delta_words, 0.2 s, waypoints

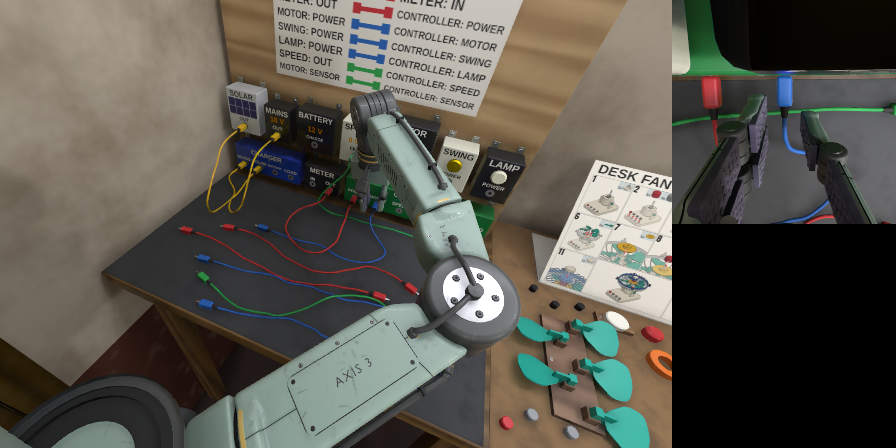R 127 449 573, 17 97 18, 92 -9 -39, 26. Base. Camera 523, 5 68 73, 100 -8 0

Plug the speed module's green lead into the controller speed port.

R left 1 up 11 near 13 tipaway 1 cw 11 tipleft 1
